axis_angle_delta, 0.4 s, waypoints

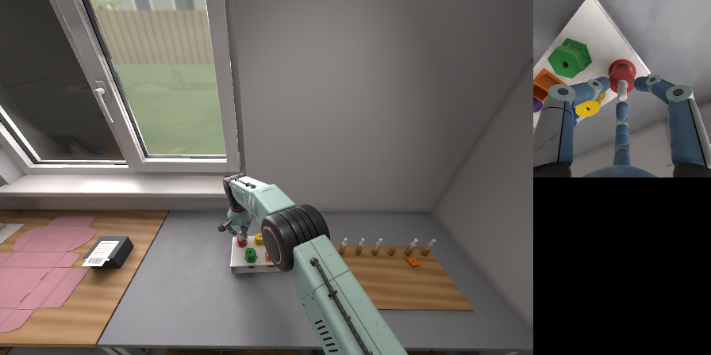R 596 338 126, 2 1 -100, 90 43 2, 36, tips 0 -26 147, 22 13 147, -22 13 147. Base. Camera 57 213 799, 81 3 -58, 4 -100 0

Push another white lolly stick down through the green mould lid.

position: 0.0 -1.0 3.0; thumb: 0.0 0.0 0.0; index: 0.0 0.0 0.0; middle: 0.0 0.0 0.0
base: 0.0 0.0 0.0
